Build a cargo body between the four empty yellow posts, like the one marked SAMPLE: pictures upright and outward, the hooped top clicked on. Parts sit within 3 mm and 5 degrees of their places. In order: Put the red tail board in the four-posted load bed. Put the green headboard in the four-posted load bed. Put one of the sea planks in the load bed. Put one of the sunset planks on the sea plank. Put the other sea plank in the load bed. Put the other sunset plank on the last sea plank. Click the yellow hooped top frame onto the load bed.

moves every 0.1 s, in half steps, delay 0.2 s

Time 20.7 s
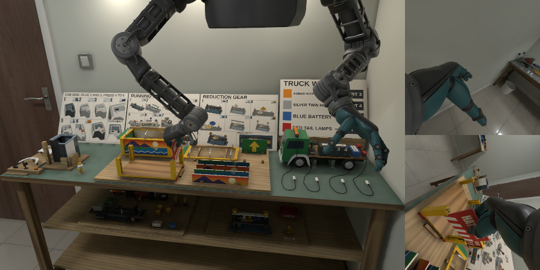C521 R465623539503577563401493514000t513541624i524553625m506555625r490543556e430523527 L586580415456568441415488551096t515512623i521394624m504394625r487393622e639525527

hold
R501500503498500499500
R501498503496500500500
R500496504496500500500
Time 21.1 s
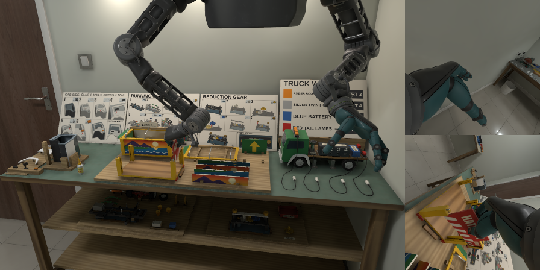C521 R465623539502577563401491514000t513541624i524553625m506555625r490543556e430523527 L586580415456568441415488551096t515512623i521394624m504394625r487393622e639525527

R500496504496500500500
R499496502494500499500t508519492
R500496500493500501500
R500494500495500502500
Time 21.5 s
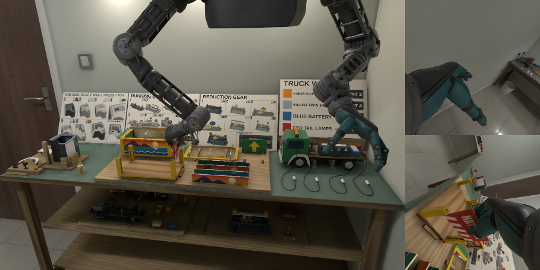C521 R465622540502579561401492514000t514541624i524553625m506555625r490543556e429522528 L586580415456568441415488551096t515512623i521394624m504394625r487393622e639525527

R500494500495500502500
R500494500493500501500
R500496500
R500496500496500500500
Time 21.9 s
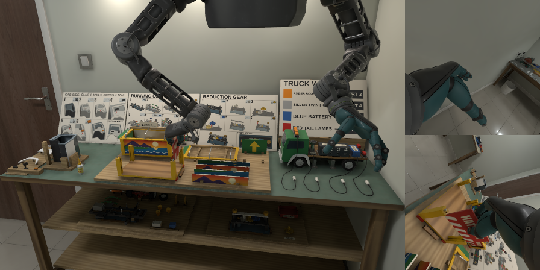C521 R465621540501582558401491514000t515540624i524554625m506554625r490543556e428522528 L586580415456568441415488551096t515512623i521394624m504394625r487393622e639525527

R500496500496500500500
R498494499496500498500
R496496498498500495500
R496496498502500492500
